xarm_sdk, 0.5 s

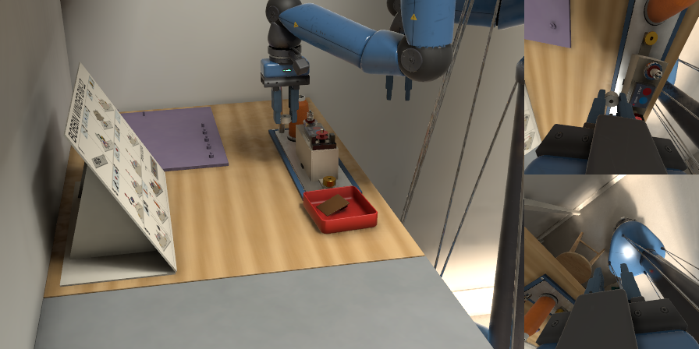R 258 -186 911, 0 0 -100, -94 -34 0, 33. L 378 166 948, 0 0 -100, -77 -64 -1, 24. Base. Camera -351 1471 1480, 47 -78 -41, -86 -51 -3
right.set_servo_cartesian([257.9, -185.8, 911.5, 180.0, -0.1, -70.1])
right.set_gripper_position(296)
left.set_servo_cartesian([377.9, 166.1, 947.9, -179.7, 0.1, -50.0])
left.set_gripper_position(215)
base.move(0.0, 0.0, 0.0)

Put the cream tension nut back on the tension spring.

right.set_servo_cartesian([258.0, -185.9, 911.5, 180.0, -0.1, -70.1])
left.set_servo_cartesian([363.6, 91.4, 962.5, -180.0, -0.2, -50.0])
left.set_gripper_position(1)
base.move(0.1, -0.1, 0.0)
